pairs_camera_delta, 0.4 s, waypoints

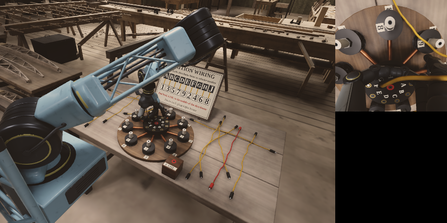R -110 40 1147, -5 79 61, 69 -41 59, 0, tips 0 -12 154, 30 94 176, 0 5 155, -30 95 176. Base. Camera 1621, 6 -82 -56

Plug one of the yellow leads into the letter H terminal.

position x=+1 y=+0 z=-1 rotation rx=+0.1 ry=+0.1 rz=+0.0 thumb thumb_x=+0 thumb_y=+2 thumb_z=+4 index index_x=+0 index_y=+31 index_z=-20 middle middle_x=+0 middle_y=+0 middle_z=+5 ring ring_x=+0 ring_y=+30 ring_z=-19 | base forward=+0 left=+0 turn_left=+0.0
